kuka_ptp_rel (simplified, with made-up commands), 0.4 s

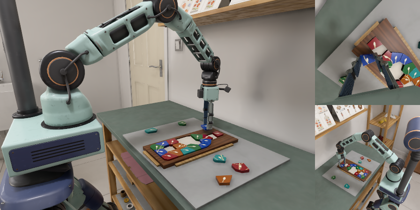R joints 1 55 10 76 -11 50 39, 631 55 70, 0 0 -100, -45 -89 0, 47. Torso joints 345. Base. Camera -7 -606 419, 46 84 -27, 87 -49 -3

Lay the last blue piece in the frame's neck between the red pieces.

PTP_REL {A1 6.94, A2 -0.83, A3 3.84, A4 4.20, A5 -4.61, A6 -2.44, A7 -21.08}
GRIP(40.7)
